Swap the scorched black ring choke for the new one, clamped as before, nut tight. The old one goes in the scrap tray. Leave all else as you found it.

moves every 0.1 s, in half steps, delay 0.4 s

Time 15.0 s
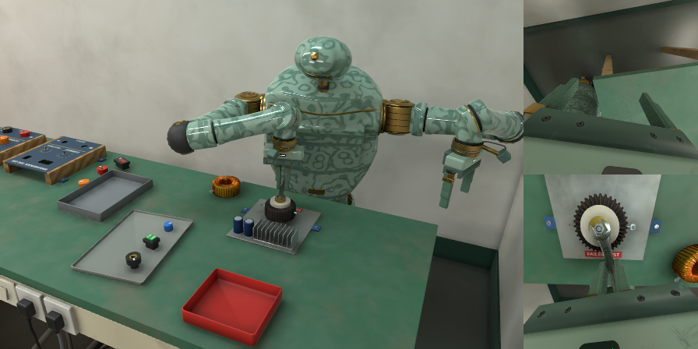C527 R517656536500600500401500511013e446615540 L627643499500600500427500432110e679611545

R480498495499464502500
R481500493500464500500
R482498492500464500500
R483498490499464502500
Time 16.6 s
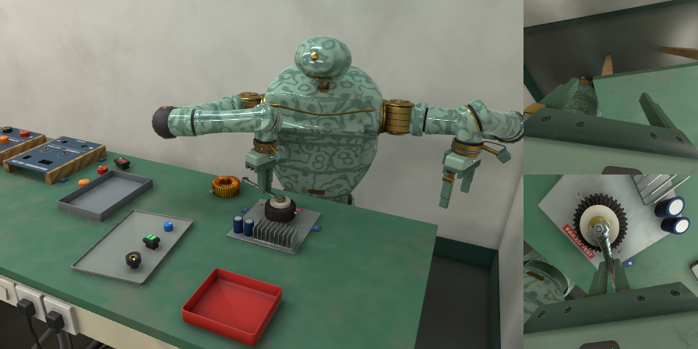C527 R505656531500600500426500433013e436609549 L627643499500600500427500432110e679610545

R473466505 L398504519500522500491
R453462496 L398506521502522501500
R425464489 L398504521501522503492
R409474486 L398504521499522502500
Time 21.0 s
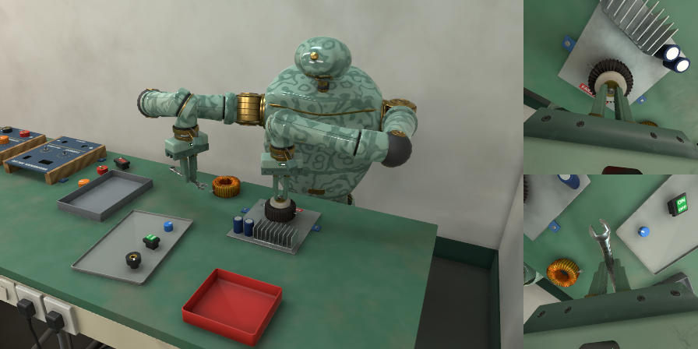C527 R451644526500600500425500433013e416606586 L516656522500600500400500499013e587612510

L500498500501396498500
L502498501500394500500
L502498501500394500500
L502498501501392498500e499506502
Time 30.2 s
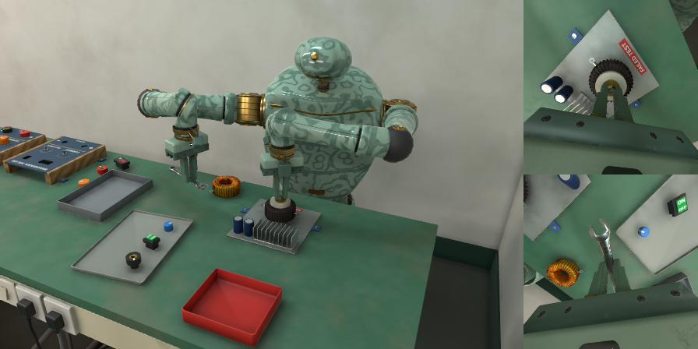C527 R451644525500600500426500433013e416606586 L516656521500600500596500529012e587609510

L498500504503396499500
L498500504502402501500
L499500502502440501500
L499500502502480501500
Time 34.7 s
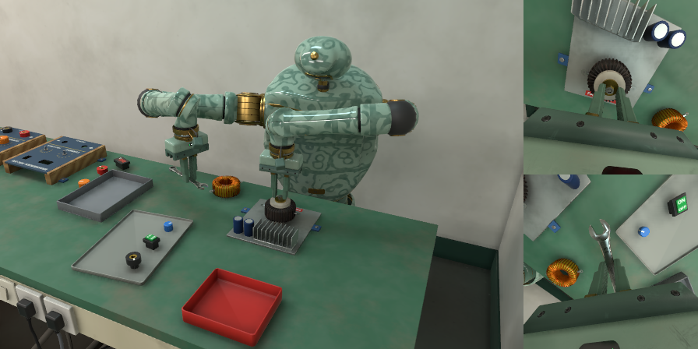C527 R451645526500600500425500433013e416606587 L516656522500600500405500532020e588592514

hold
L497498501499492502500
L497498501500454500500
L497498501502416501500
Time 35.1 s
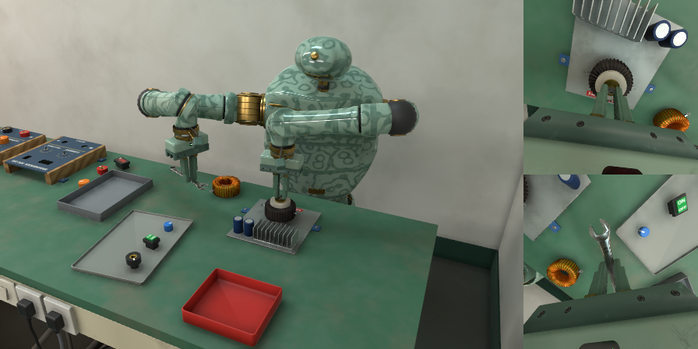C527 R451644526500600500426500433013e416606587 L516656522501600500405501532012e588592514

L497498501500398500500
L499498502500394500500e503514495
L500498500500394500500
L500498500502394501500
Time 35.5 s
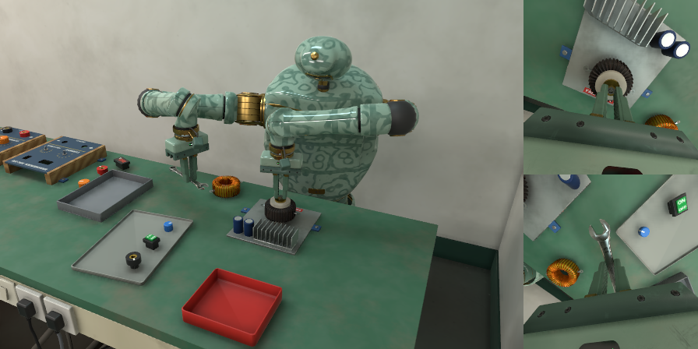C527 R451644526500600500425500433013e416606587 L516656522501600500400501500012e588593514

L501498503500394500500
L501498503500394500500e500516496
L501498503501394498500
L503498504503394499500
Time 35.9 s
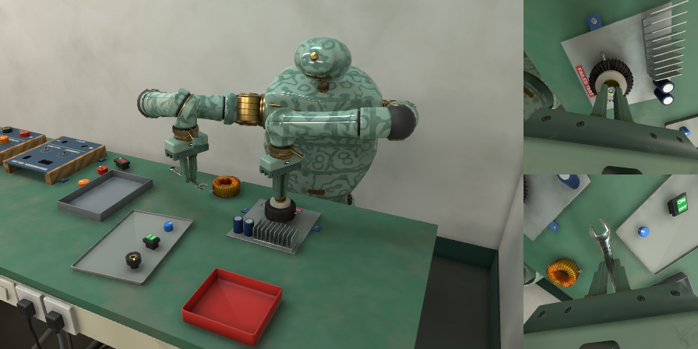C527 R451645526500600500425500433013e416607587 L516656522501600500424501435012e588595513

L503498504503394499500
L503498504503394499500
L503498504501394498500e500522496
L504498506501396498500
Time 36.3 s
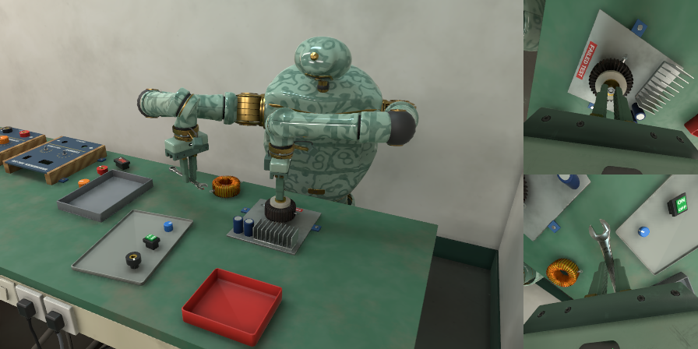C527 R451645526500600500425500433013e416606587 L515655521500600500494500400012e588598512

L504500506503394499500
L502500505503394499500
L502500505503394499500
L501500507503394499500
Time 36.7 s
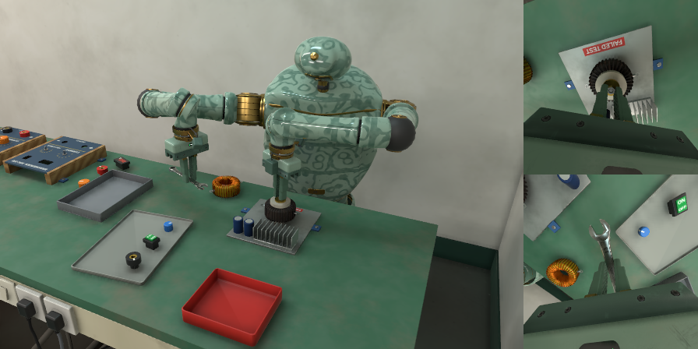C527 R451645525500600500425500433013e416606586 L516655521500600499568500427012e588602511

L501500507503396499500e496530498
L501500507503396499500
L499500506504394500500
L499500506504396500500
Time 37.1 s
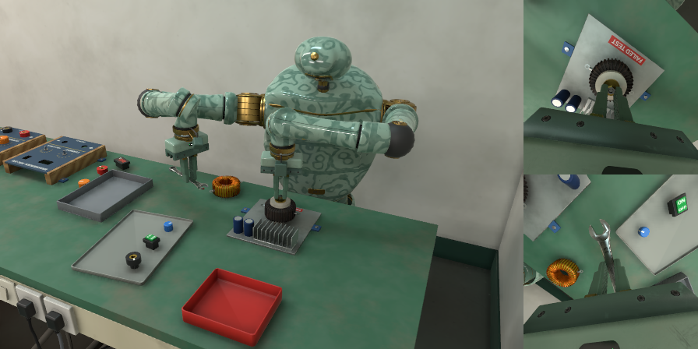C527 R451645525500600500426500433013e416606586 L516655521500600499600500499012e588606511

L500500504502396501500
L500500504502396501500
L498500504503394499500
L498500504503402499500e490532502
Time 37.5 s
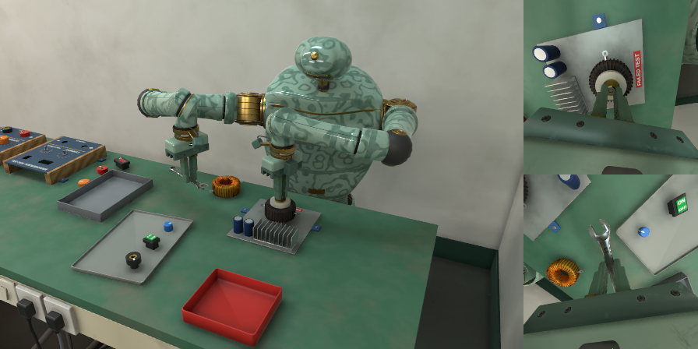C527 R451644525500600500426500433013e416606587 L516655521500600500570500572012e587611510

L499500502500440500500
hold
hold
hold
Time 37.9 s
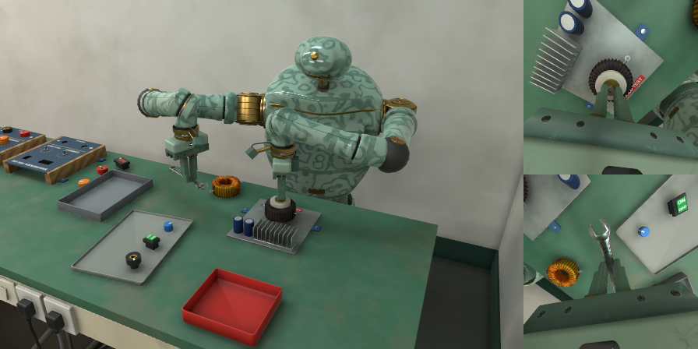C527 R451644526500600500425500433013e416606587 L516655522501600500498500600012e586616510

L499500502500500500510
L499500502500500500508
hold
hold
L499500502499508502500
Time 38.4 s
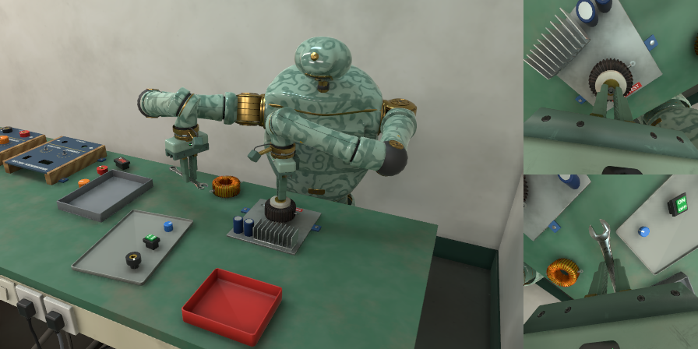C527 R451644526500600500425500433013e416607586 L516655522500600500481500598012e585619511

L499500502499544502500
L502498501500584500500
L502496501500602500500
L499498502499606502500
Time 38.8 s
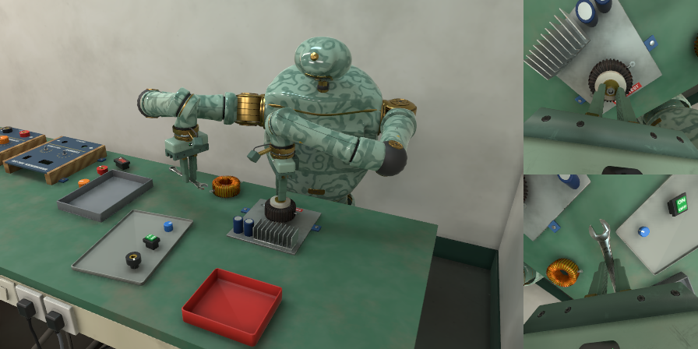C527 R451645526500600500425500433013e416607586 L516655522501600500480500598020e585619511

L500498500499606502500
L502498501499606502500
L501498503499604502500
L499498502499606502500e502482501
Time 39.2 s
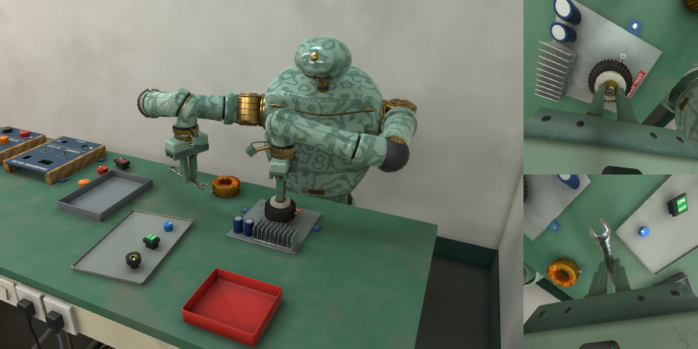C527 R451644526500600500425500433013e416607586 L516655522500600500542500591020e586614510

L500498500499604502500
L500498500497604501500
L501498503497604501500
L500498504500606500500
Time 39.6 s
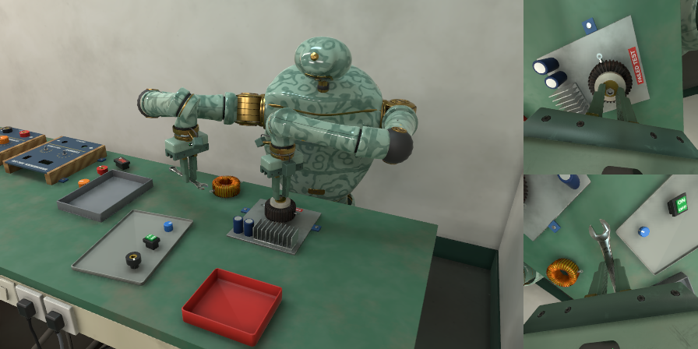C527 R451645526500600500425500433013e416607586 L516656522500600500591500541020e587609510

L499498502500606500500
L500498500499606502500
L502498501499604502500
L501498503499604502500e501490503
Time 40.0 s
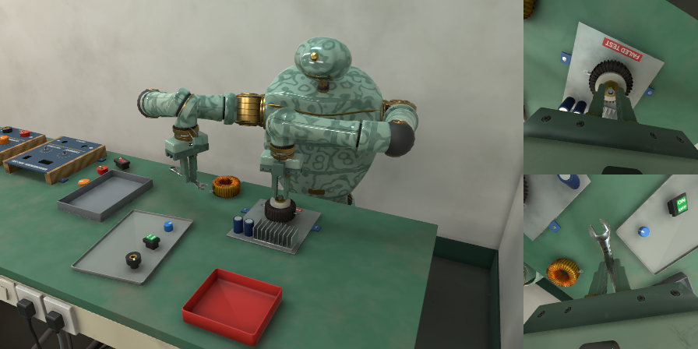C527 R451644526500600500425500433013e416607586 L516656522500600500593500463020e588604511

L499498502499604502500
L500500500499606502500
L502500501499606502500
L499498502497606501500
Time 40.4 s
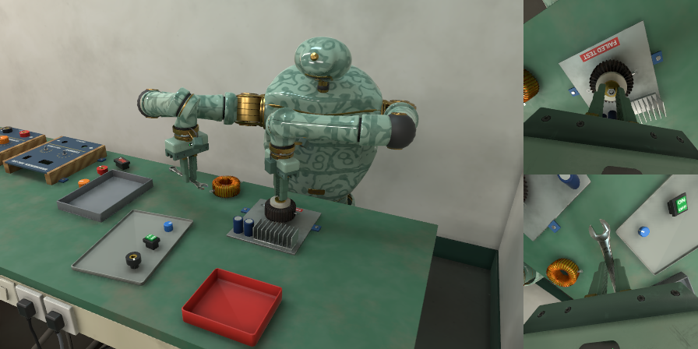C527 R451644526500600500425500433013e416607586 L516655522500600500538500407020e588600512

L499498502497606501500
L501498503500604500500
L502498501500606500500
L500498500499606502500
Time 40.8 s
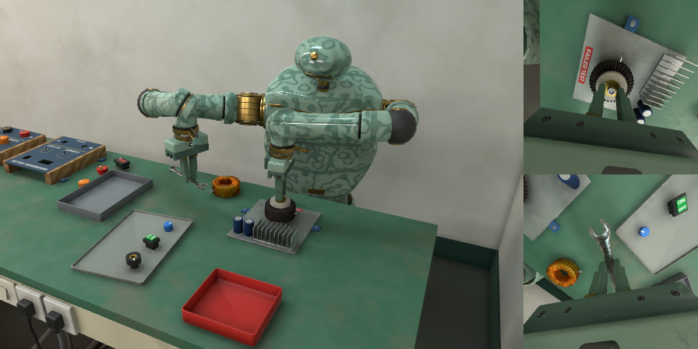C527 R451645526500600500425500433013e416606587 L516656522500600500460500408020e588597512

L499498502499604502500
L501498503498596499500
L502498501498560499500
L500498500500522500500
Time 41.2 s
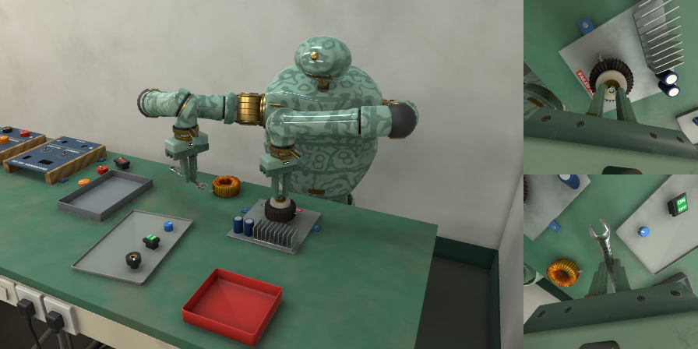C527 R451645526500600500426500433013e416606587 L516656522500600500406500466020e588594513

hold
hold
L501498503500498500480
hold
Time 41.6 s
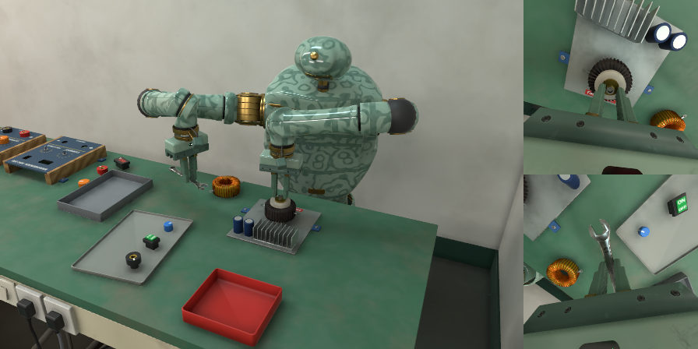C527 R451645526500600500425500433013e416606587 L516655522500600500405500531020e588591514

hold
hold
L499500502499492502500e502508496
L499498502500456500500e503514495
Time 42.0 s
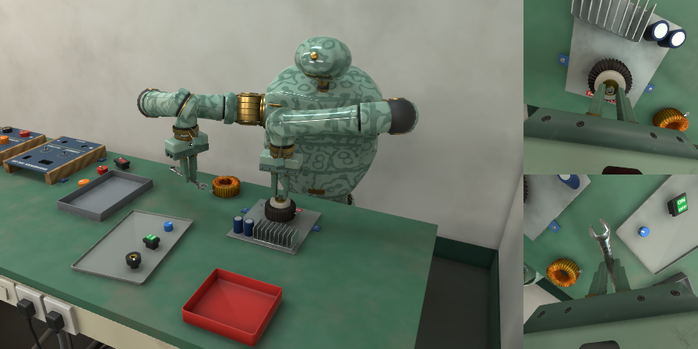C527 R451645526500600500425500433013e416606587 L516655522500600500405500532016e588592514

L499498502502416501500
L499498502502398501500
L499498502500396500500
L499500502501396498500
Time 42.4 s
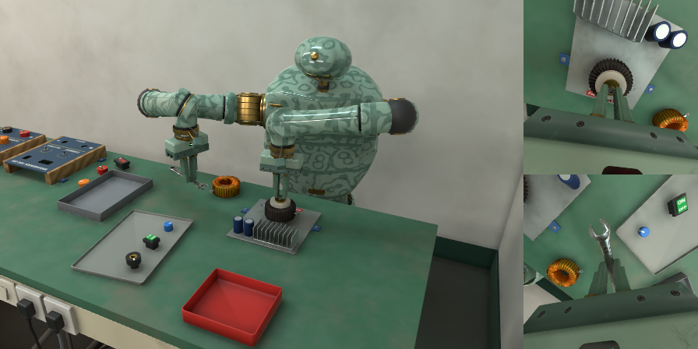C527 R451644526500600500426500433013e416606586 L516655522500600500405500530012e588592514

L501500503503394499500
L502500501500394500500
L502500501500396500500
L503500504503394499500
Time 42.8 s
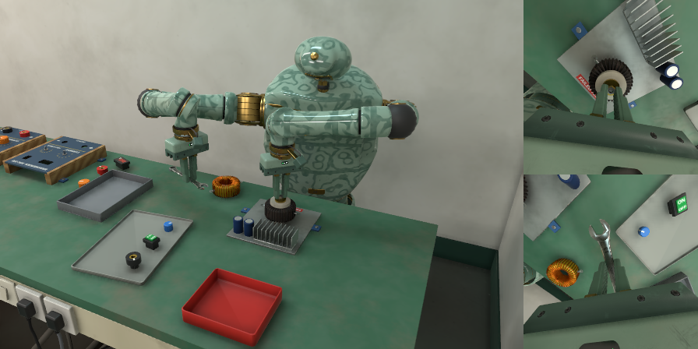C527 R451644526500600500425500433013e416606587 L516655522500600500408500460012e588594513

L503500504503394499500
L503500504501394498500e498524495
L503500504501394498500
L505500504503394499500
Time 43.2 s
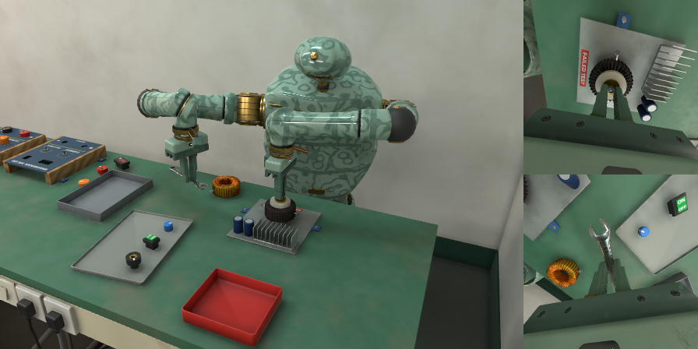C527 R451645526500600500425500433013e416606587 L516655521500600500465500406012e588597512

L504500506503396499500
L504500506503394499500
L504500506503396499500
L504500506504396497500
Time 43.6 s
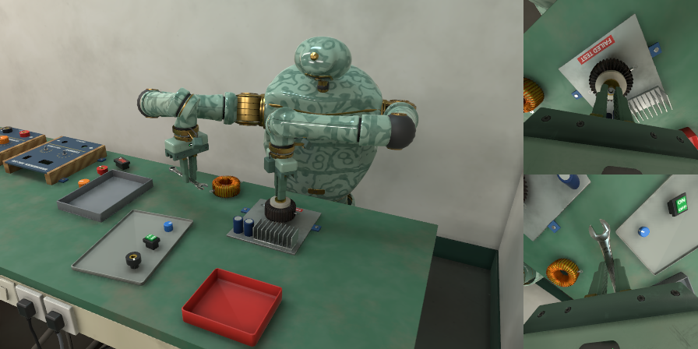C527 R451645525500600500425500433013e416606586 L515655521500600499544499410012e588601511

L502500505504394497500
L501500507503394499500
L501500507503394499500e499532497
L502500505503396499500
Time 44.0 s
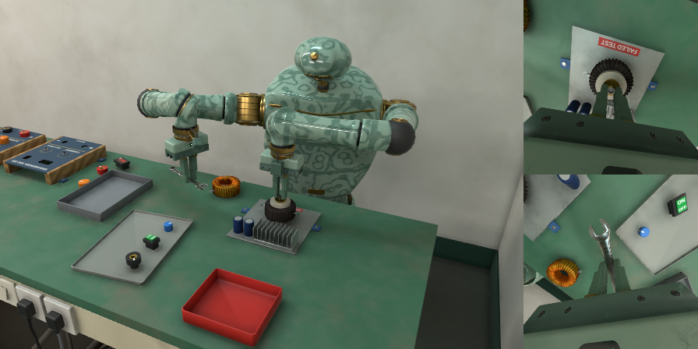C527 R451645525500600500425500433013e416606586 L516655521499600499595500469012e588604511

L500500504503396499500
L500500504503394499500
L500500504502396501500
L500500504502396501500
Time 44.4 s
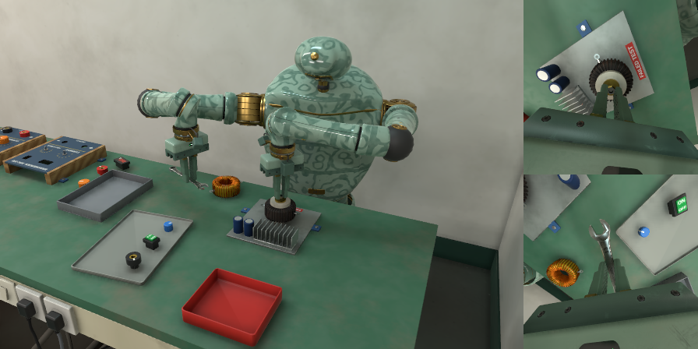C527 R451645525500600500426500433013e416606586 L516655521500600499588500548012e587609510

L498502504502402501500
L499502502502440501500
L499502502502480501500
hold
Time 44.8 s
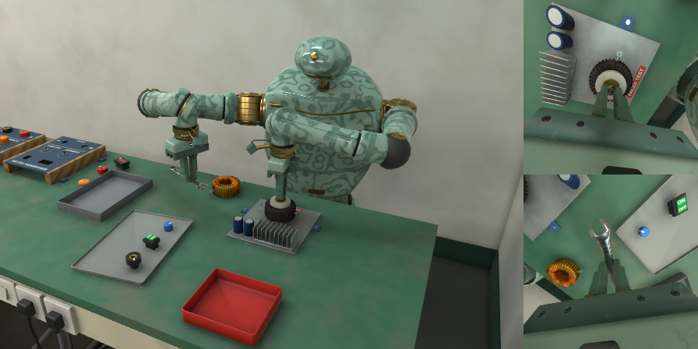C527 R451645526500600500425500433013e416606587 L516655521500600500527500596012e586614510

L499502502500500500500
hold
L499502502500502500510
L499502502500502500508
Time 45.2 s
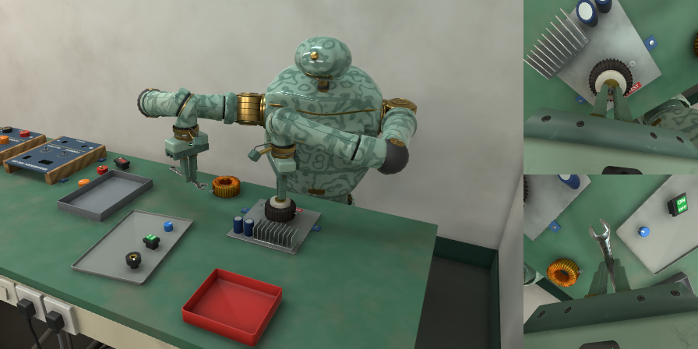C527 R451644526500600500425500433013e416606587 L516655522500600500480500598012e586618510

hold
hold
L502498501500508500500
L500498500500546500500
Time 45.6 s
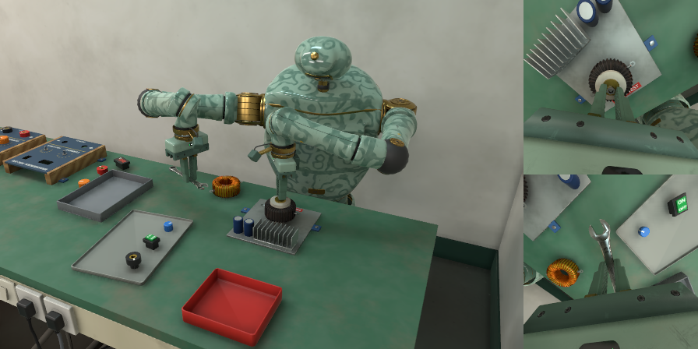C527 R451645526500600500425500433013e416606586 L516655522500600500480500598022e586618510

L500498500499588502500e503484499
L501498503499606502500
L501498503499610502500
L499498502499610502500
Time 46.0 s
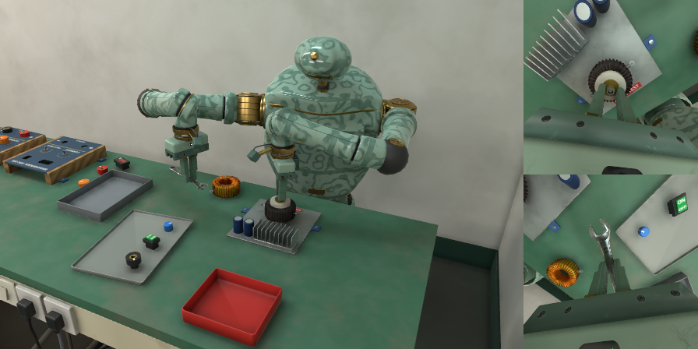C527 R451644526500600500425500433013e416606587 L516655522500600500487500599020e586618510

L500498500499610502500
L502498501497608501500
L501498503497610501500
L499498502499610502500e502482501
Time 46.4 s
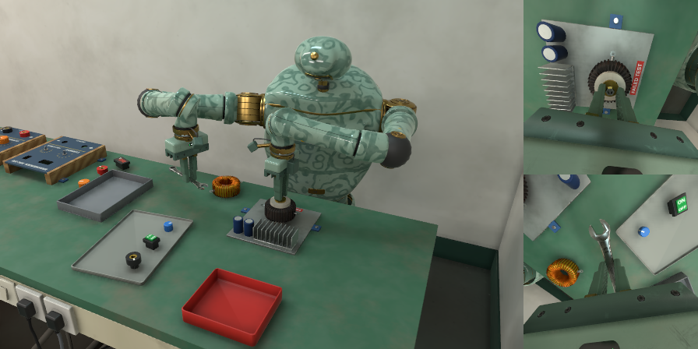C527 R451644526500600500425500433013e416606587 L516655522500600500563500578020e587613510

L500498500499610502500
L502498501500610500500
L501496503499608502500
L499498502499608502500
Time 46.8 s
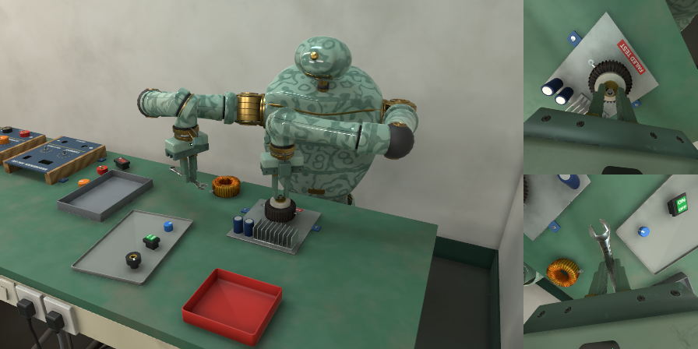C527 R451644526500600500425500433013e416606587 L516655522500600500600500506020e588607511

L499500502499610502500
L501500503499608502500
L501498503497610501500
L500498500497610501500e498490504
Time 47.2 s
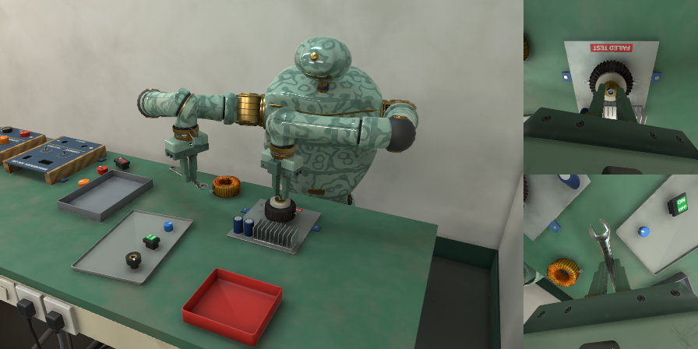C527 R451644526500600500425500433013e416607586 L516655522500600500571500430020e588602511

L499498502499608502500
L501498503500610500500
L502498501500604500500
L500498500499562502500
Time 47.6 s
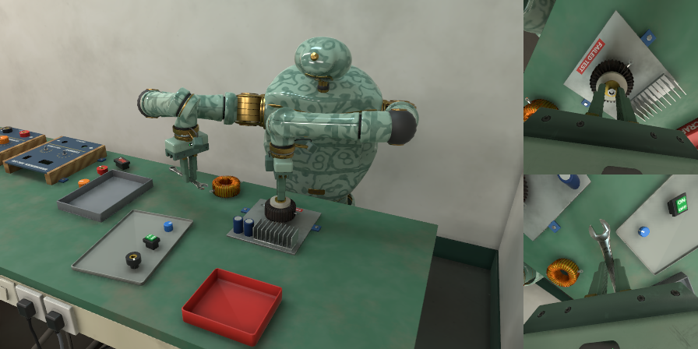C527 R451644526500600500425500433013e416607586 L516655522500600500495500400020e588598512

hold
L501500503500502500500
hold
L500498500500500500480
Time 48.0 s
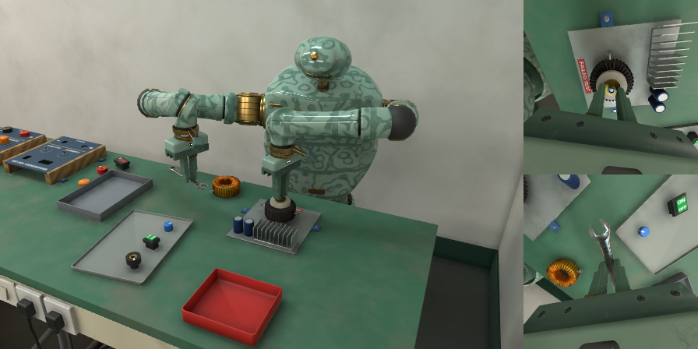C527 R451645526500600500425500433013e416606587 L516655522500600500427500431020e588595513

L500498500
hold
hold
L501500503500476500500
L501500503501432498500
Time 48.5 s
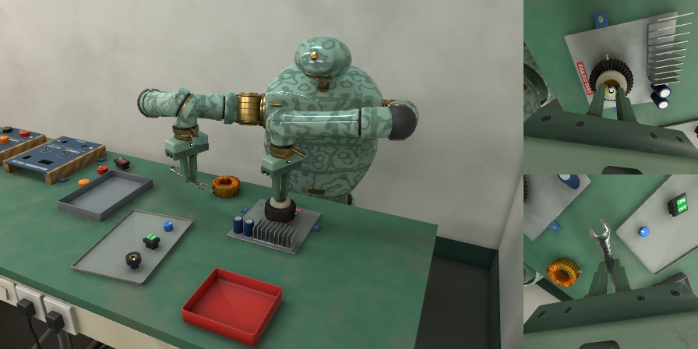C527 R451645526500600500425500433013e416606587 L516655521500600500425500434012e588595513

L501500503501402498500
L503500504501392498500
L503500504503390499500e501522494
L503500504503390499500
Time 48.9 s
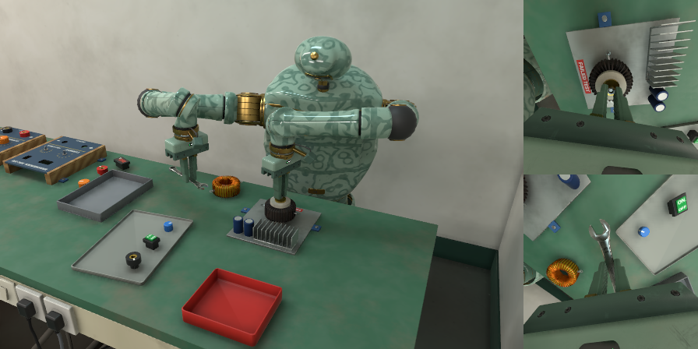C527 R451645526500600500425500433013e416606587 L516655521500600500443500418012e588595513

L503500504503390499500
L503500504503390499500
L502500505503392499500
L504500506503392499500
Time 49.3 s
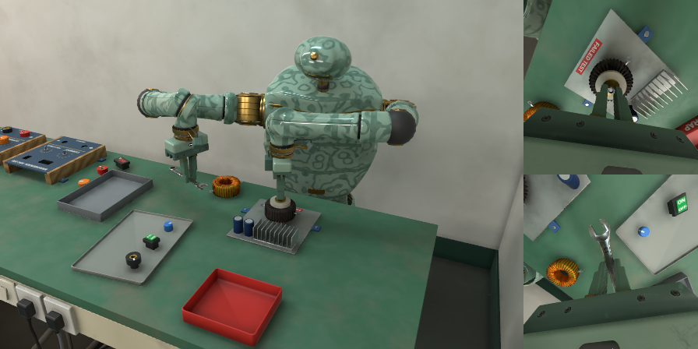C527 R451645526500600500425500433013e416606587 L516655521500600500511500401012e588598512

L504500506503390499500e498526495
L502500505503390499500
L502500505504390497500
L502500505503392499500
